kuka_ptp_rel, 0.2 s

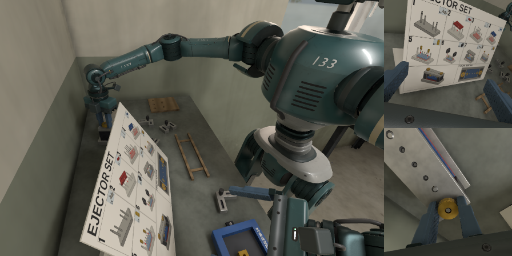R joints 82 44 -99 51 -86 75 140, 574 -421 946, 0 -1 -100, -72 69 0, 27. L joints 1 41 6 127 -97 63 -13, 429 189 1093, 52 -75 -40, -71 -64 28, 110. Torso joints 488. Base. Camera 592 310 1424, -41 -70 -58, -89 46 7

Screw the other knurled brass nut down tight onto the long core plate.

R: PTP_REL {A1 -0.04, A2 -0.12, A3 0.02, A4 -0.25, A5 0.04, A6 -0.02, A7 0.03}
R: GRIP(0.0)
L: PTP_REL {A1 0.05, A2 -0.01, A3 -0.06, A4 -0.03, A5 -0.03, A6 0.00, A7 0.02}
